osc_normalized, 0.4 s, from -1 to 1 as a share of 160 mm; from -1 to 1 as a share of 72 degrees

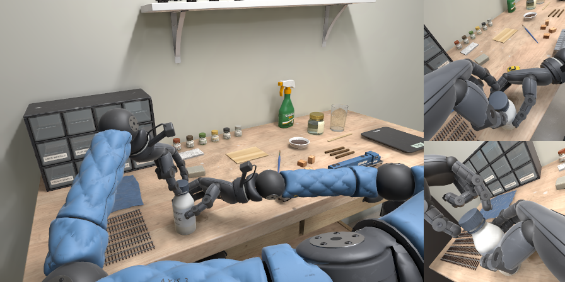R 501 382 68, -25 91 -34, 96 27 1, 46, tips 17 12 123, 26 74 125, 6 75 125, -15 74 121. L 502 387 134, -17 -31 -94, -94 33 6, 27, tips 17 -16 124, 26 -76 125, 6 -44 75, -13 -40 66. Camera -109 451 498, 89 -22 -39, -26 -96 -5

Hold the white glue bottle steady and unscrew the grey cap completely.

[0.000, 0.000, 0.000, 0.000, 0.000, 0.000, 0.36, 0.000, 0.000, 0.000, 0.000, 0.000, 0.000, 0.000, 0.000, 0.000, 0.000, 0.000, 0.000, 0.009, -0.009, 0.003, -0.001, 0.001, -0.271, 0.64, -0.001, -0.011, 0.000, -0.003, 0.038, 0.000, 0.000, 0.000, 0.000, 0.000, 0.000, 0.000]
